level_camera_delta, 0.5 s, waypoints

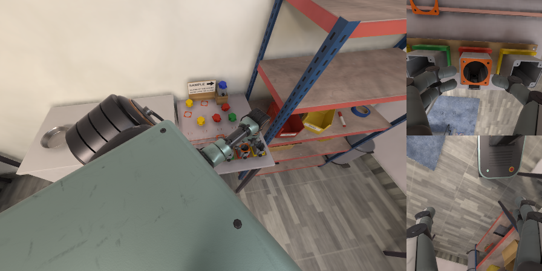R 261 696 -187, 0 100 0, -63 0 78, 126, tips 0 -75 146, 12 74 147, -12 74 147. L 223 711 385, 0 100 0, 99 0 15, 51, tips 0 35 131, 12 -33 132, -12 -34 132. Base. Head 51 57. Camera 795, 0 84 54, 100 0 0

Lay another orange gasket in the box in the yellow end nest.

R500500500500500500500 L448505545500500501499t500500500i500500500m500500500 E500500
